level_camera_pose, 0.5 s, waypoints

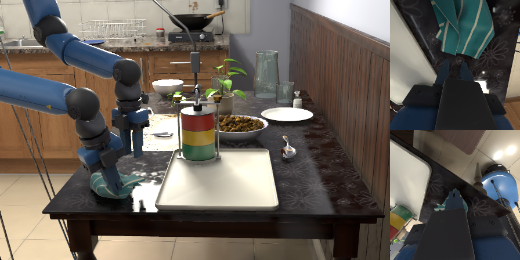R -206 463 1065, 21 96 20, -79 29 -55, 2. L -188 450 1270, 0 100 0, -85 0 53, 29. Base. Camera 525, -1 29 96, 100 3 0
R448616516521596520421529445002 L453612568500600500415500553029 B500500500

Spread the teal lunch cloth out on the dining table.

R448616516521596520421529445000 L454614565501600500419500558029
